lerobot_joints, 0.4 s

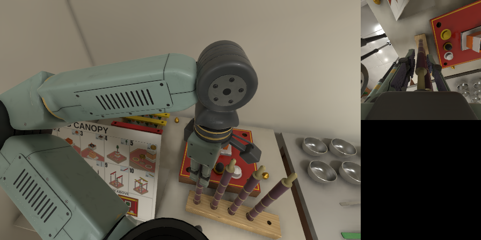R joints -44 106 46 142 45 101 26, 399 -117 1001, 0 0 -100, 71 -71 0, 28. Torso joints 613. Base. Head -14 44. Camera 235 -20 1346, 69 -18 -70, -25 -97 0
{"j1.pos": -44.5, "j2.pos": 105.7, "j3.pos": 46.1, "j4.pos": 142.1, "j5.pos": 45.2, "j6.pos": 101.4, "j7.pos": 26.3, "grip.pos": 23, "t1.pos": 612.7, "forward.pos": 0.0, "left.pos": 0.0, "turn_left.pos": 0.0, "pan.pos": -14.3, "tilt.pos": 44.2}

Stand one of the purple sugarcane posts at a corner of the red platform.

{"j1.pos": -44.5, "j2.pos": 105.7, "j3.pos": 46.1, "j4.pos": 142.1, "j5.pos": 45.2, "j6.pos": 101.4, "j7.pos": 26.3, "grip.pos": 9, "t1.pos": 612.7, "forward.pos": 0.0, "left.pos": 0.0, "turn_left.pos": 0.0, "pan.pos": -14.3, "tilt.pos": 44.2}
